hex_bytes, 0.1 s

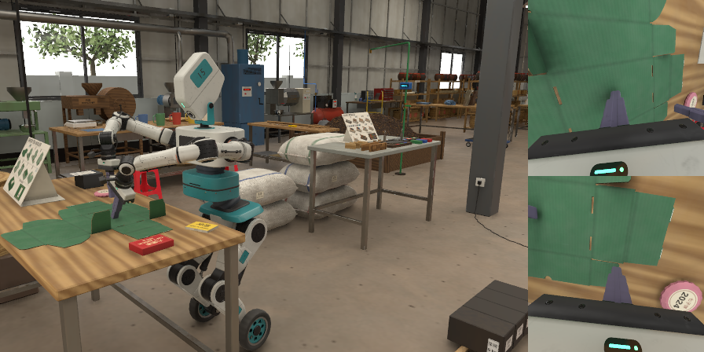R -694 511 1960, 5 100 -6, -72 7 69, 0. L -609 538 1735, -36 87 34, -64 -50 59, 0. Base. Camera 556, 0 21 98, 100 0 0

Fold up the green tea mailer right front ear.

7C78518957D97FE7F9FF78017F880B800800800FFF800800800
